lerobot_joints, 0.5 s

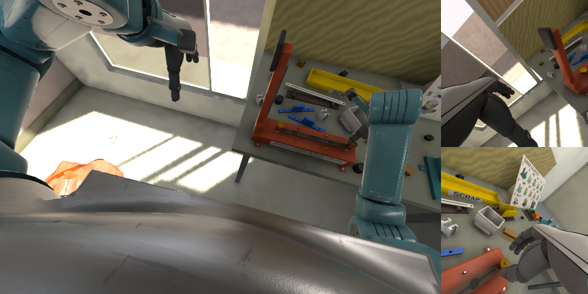R joints 23 16 -8 114 -19 -115 61, 459 -351 907, 0 0 -100, 40 -92 0, 38, tips 15 20 125, 24 73 125, 7 74 125. L joints 81 42 -54 142 63 -115 81, 388 159 1107, 0 0 -100, -100 0 0, 96, tips 15 12 123, 21 -106 124, 4 -106 125. Torso joints 327. Base. Camera 121 15 1361, 42 10 -90, 24 -97 0
{"right_j1.pos": 23.2, "right_j2.pos": 16.3, "right_j3.pos": -7.9, "right_j4.pos": 113.8, "right_j5.pos": -18.6, "right_j6.pos": -114.9, "right_j7.pos": 61.4, "right_grip.pos": 40, "right_thumb_x.pos": 15.4, "right_thumb_y.pos": 20.3, "right_thumb_z.pos": 124.7, "right_index_x.pos": 23.5, "right_index_y.pos": 72.9, "right_index_z.pos": 125.1, "right_middle_x.pos": 6.8, "right_middle_y.pos": 73.6, "right_middle_z.pos": 124.9, "left_j1.pos": 80.9, "left_j2.pos": 41.6, "left_j3.pos": -53.5, "left_j4.pos": 141.7, "left_j5.pos": 62.7, "left_j6.pos": -115.3, "left_j7.pos": 81.4, "left_grip.pos": 100, "left_thumb_x.pos": 15.2, "left_thumb_y.pos": 12.0, "left_thumb_z.pos": 123.1, "left_index_x.pos": 21.2, "left_index_y.pos": -105.7, "left_index_z.pos": 124.2, "left_middle_x.pos": 4.1, "left_middle_y.pos": -106.2, "left_middle_z.pos": 125.3, "t1.pos": 327.0, "forward.pos": 0.0, "left.pos": 0.0, "turn_left.pos": 0.0}

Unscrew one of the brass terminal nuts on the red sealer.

{"right_j1.pos": 22.9, "right_j2.pos": 15.5, "right_j3.pos": -7.7, "right_j4.pos": 113.9, "right_j5.pos": -19.7, "right_j6.pos": -114.7, "right_j7.pos": 60.8, "right_grip.pos": 40, "right_thumb_x.pos": 15.2, "right_thumb_y.pos": 20.3, "right_thumb_z.pos": 124.7, "right_index_x.pos": 23.6, "right_index_y.pos": 72.8, "right_index_z.pos": 125.1, "right_middle_x.pos": 6.8, "right_middle_y.pos": 73.7, "right_middle_z.pos": 124.8, "left_j1.pos": 80.8, "left_j2.pos": 41.7, "left_j3.pos": -53.5, "left_j4.pos": 141.7, "left_j5.pos": 62.6, "left_j6.pos": -115.3, "left_j7.pos": 81.3, "left_grip.pos": 100, "left_thumb_x.pos": 15.2, "left_thumb_y.pos": 12.0, "left_thumb_z.pos": 123.1, "left_index_x.pos": 21.2, "left_index_y.pos": -105.7, "left_index_z.pos": 124.2, "left_middle_x.pos": 4.1, "left_middle_y.pos": -106.2, "left_middle_z.pos": 125.3, "t1.pos": 326.9, "forward.pos": 0.0, "left.pos": 0.0, "turn_left.pos": 0.0}
